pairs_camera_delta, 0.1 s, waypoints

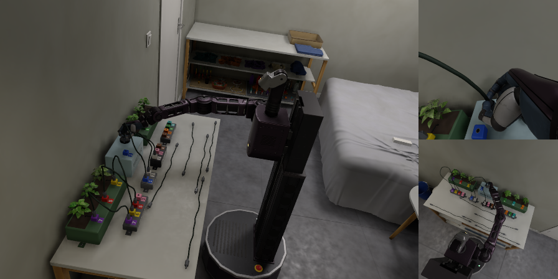R -414 -6 1503, -31 86 -41, -95 -25 17, 0, tips 15 30 90, 16 44 91, 6 38 53, -8 36 47, -18 35 43. Base. Camera 1075, 12 -82 -57

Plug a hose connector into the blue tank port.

position x=+0 y=-1 z=-1 thumb thumb_x=+2 thumb_y=+17 thumb_z=-9 index index_x=+4 index_y=-15 index_z=-11 middle middle_x=+0 middle_y=+0 middle_z=+0 ring ring_x=+0 ring_y=-1 ring_z=+2 little little_x=+0 little_y=+0 little_z=+0 | base forward=+0 left=+0 turn_left=+0.0
